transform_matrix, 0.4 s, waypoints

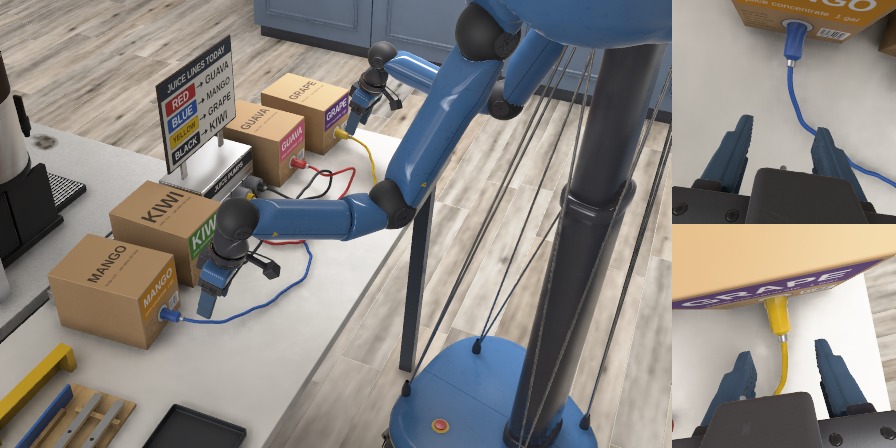R 571 -72 84, 29 5 -96, 15 -99 0, 56. L 343 678 115, 28 10 -96, 32 -95 0, 56. Base. Camera -500 1380 1133, 49 -62 -61, -78 -63 2
right matrix: 0.944 0.153 0.293 0.571 0.145 -0.988 0.047 -0.072 0.296 -0.002 -0.955 0.084; gripper: 0.056
left matrix: 0.904 0.323 0.279 0.343 0.308 -0.946 0.098 0.678 0.296 -0.003 -0.955 0.115; gripper: 0.056
base: 0.000 0.000 0.000

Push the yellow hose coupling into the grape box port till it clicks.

right matrix: 0.945 0.151 0.291 0.519 0.144 -0.988 0.046 -0.080 0.295 -0.002 -0.956 0.107
left matrix: 0.904 0.323 0.279 0.343 0.308 -0.946 0.099 0.678 0.296 -0.003 -0.955 0.115
